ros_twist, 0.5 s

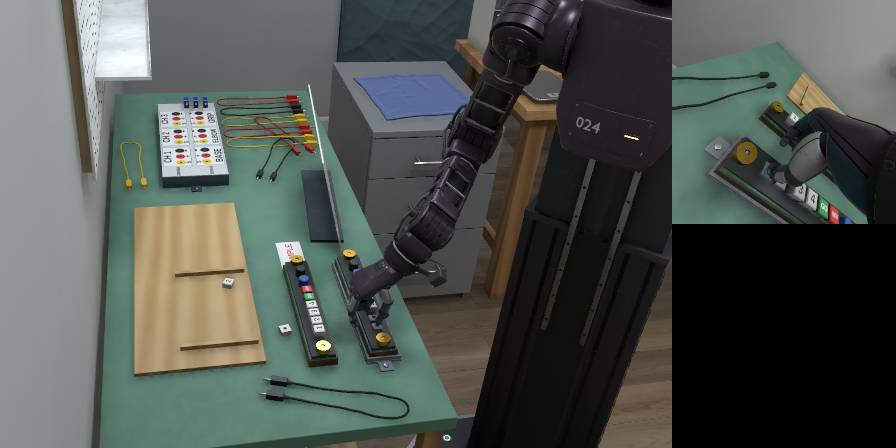R 263 -274 52, -1 1 -100, 70 -71 -2, 16, tips 12 19 104, 12 60 106, 6 36 62, -8 34 55, -18 33 50. Base. Camera 1178 162 896, -73 -41 -54, -53 85 7

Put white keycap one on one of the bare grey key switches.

twist: {linear: {x: 0.011, y: -0.021, z: 0.045}, angular: {x: 0.00, y: 0.00, z: 0.00}}
gripper: {position: 0.016}
thumb: {thumb_x: -0.002, thumb_y: -0.002, thumb_z: -0.002}
index: {index_x: 0.000, index_y: 0.000, index_z: 0.000}
middle: {middle_x: 0.000, middle_y: 0.000, middle_z: 0.000}
ring: {ring_x: 0.000, ring_y: 0.000, ring_z: 0.000}
little: {little_x: 0.000, little_y: 0.000, little_z: 0.000}
cmd_vel: {linear: {x: 0.000, y: 0.000}, angular: {z: 0.000}}
